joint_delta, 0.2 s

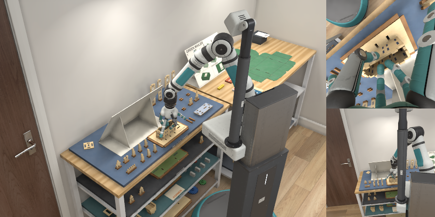R joints -43 20 126 -1 31 26, 379 294 101, 5 3 -100, 95 30 6, 19, tips 0 -18 146, 113 -36 129, 11 14 146, -10 14 146, -113 -37 129. Torso joints 697. Base. Camera -1073 1237 1461, 69 -43 -58, -54 -84 -1

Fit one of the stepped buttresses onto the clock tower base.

R482478483495550521501t500500500i499500500m500501500r500501500l501501501
